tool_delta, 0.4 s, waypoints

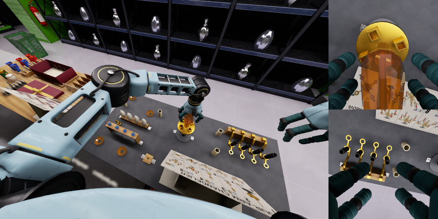R 411 331 151, 0 100 0, -99 0 15, 30, tips 19 -23 131, 19 23 131, -19 23 131, -19 -23 131. L 135 512 332, 0 100 1, 100 0 -5, 65, tips 19 40 130, 19 -40 131, -19 -41 131, -19 40 130. Base. Head 9 53. Camera 732, 0 80 61, 100 0 0

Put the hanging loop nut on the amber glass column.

R501500500500500500499t500500500i500500500m500500500r500500500 L500500476500499500501t500500500i500499500m500500500r500500500 B500499501
